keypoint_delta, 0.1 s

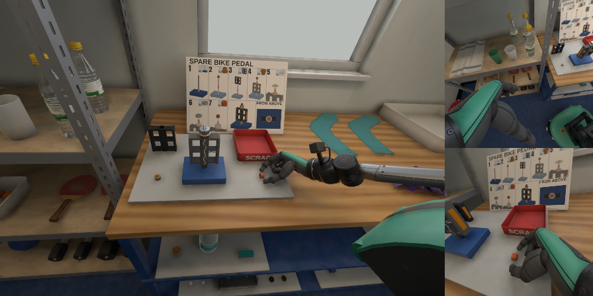R 165 422 402, -71 70 -4, -5 0 100, 21, tips 15 22 124, 15 72 125, 6 43 74, -10 40 66, -21 39 60. L -464 81 47, 40 91 -14, 33 -29 -90, 96, tips 15 12 123, 21 -106 124, 4 -106 125, -13 -107 122, -28 -104 102. Base. Head -28 32. Camera 1289, 4 63 78, 100 -7 0

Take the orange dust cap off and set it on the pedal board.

R500500500500501507500501493t500505500i500494500m500500500r500500500l500500500 L500500500 B500500500
